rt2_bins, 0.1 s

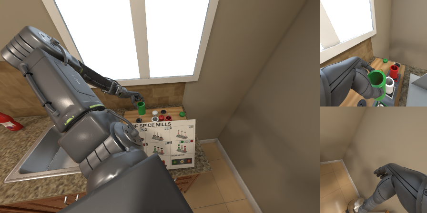R 429 -199 1472, 0 0 -100, 100 0 0, 81, tips 13 -10 103, 18 89 104, 3 90 105, -11 90 102, -24 88 86. L 260 571 1180, 24 -49 -84, -90 -44 0, 28, tips 12 -12 104, 13 -67 105, 6 -38 52, -9 -36 47, -19 -35 42. Base. Head 58 42. Camera 95 72 1618, 39 63 -67, 85 -53 0

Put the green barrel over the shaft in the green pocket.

0 128 128 128 128 128 128 0 128 128 128 128 128 128 128 128 128 128 128 128 128 128 128 127 128 124 128 128 128 215 128 128 128 128 128 128 128 128 128 128 128 128 128 128 128 128 128 128 128 128
